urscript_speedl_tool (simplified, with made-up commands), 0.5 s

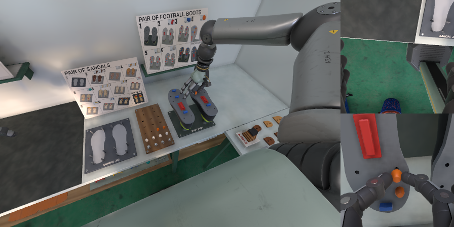R 149 499 533, -3 100 -1, -93 -3 -36, 10, tips 0 -15 145, 23 81 143, 0 12 146, -23 82 143. L -539 327 145, 0 100 0, 93 0 36, 126, tips 0 76 145, 23 -74 147, 0 -74 147, -23 -74 147. Base. Head -21 53. Camera 660, 0 80 60, 100 0 0

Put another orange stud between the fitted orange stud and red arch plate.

right: speedl(in_tool([-0.001, 0.002, 0.001, 0.00, 0.00, 0.00]), a=5)
right: rq_move(255)
right: set_thumb([0.000, 0.000, 0.000])
right: set_index([0.000, -0.002, 0.002])
right: set_middle([0.000, 0.000, 0.000])
right: set_ring([0.000, -0.003, 0.002])
left: speedl(in_tool([0.000, 0.000, 0.000, 0.00, 0.00, 0.00]), a=5)
left: rq_move(0)
left: set_thumb([0.000, 0.000, 0.000])
left: set_index([0.000, 0.000, 0.000])
left: set_middle([0.000, 0.000, 0.000])
left: set_ring([0.000, 0.000, 0.000])
set_base([0.000, 0.000, 0.000])
set_head([0.00, 0.00])
